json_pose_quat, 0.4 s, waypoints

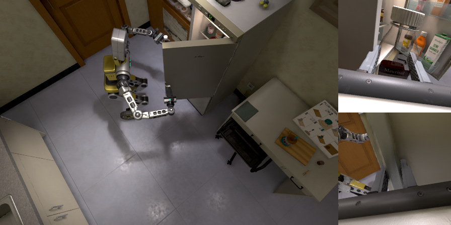R 450 -265 131, -1 100 -1, 100 1 0, 25. L 475 263 148, 76 -65 -1, -65 -76 0, 55. Base. Camera 406 -1063 1679, 2 35 -94, 100 -8 -1
{"right": {"position": [0.450, -0.265, 0.131], "rotation": [0.498, -0.501, -0.505, -0.495], "gripper": 0.025}, "left": {"position": [0.475, 0.263, 0.148], "rotation": [0.242, 0.666, -0.244, 0.662], "gripper": 0.055}, "base": [0.000, 0.000, 0.000]}

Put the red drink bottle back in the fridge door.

{"right": {"position": [0.446, -0.263, 0.132], "rotation": [0.502, -0.495, -0.519, -0.484], "gripper": 0.000}, "left": {"position": [0.477, 0.241, 0.166], "rotation": [0.269, 0.639, -0.252, 0.675], "gripper": 0.045}}
